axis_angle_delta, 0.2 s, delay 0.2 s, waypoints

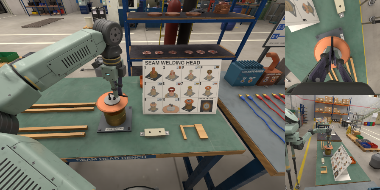R 667 83 197, 3 3 -100, -94 35 -2, 5. Base. Head -4 40. Camera 241 -5 537, 76 -5 -64, -6 -100 0

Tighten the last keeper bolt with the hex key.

position: -2.0 2.2 0.0; rotation: -0.02 0.04 -1.00 44.4; gripper: 0.0
base: -0.1 0.0 0.0
head: -0.2 0.0
